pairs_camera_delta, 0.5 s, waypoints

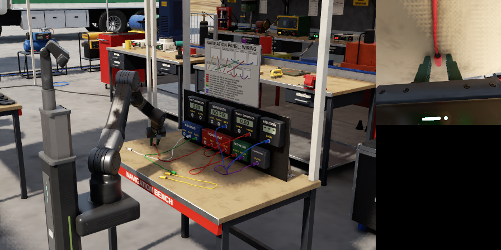R -199 108 2732, -15 70 70, -96 8 -28, 28. Base. Camera 878, 0 -96 -28

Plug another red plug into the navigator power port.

position x=+1 y=-9 z=-5 rotation rx=+0.1 ry=-0.1 rz=+0.0 grip=-28
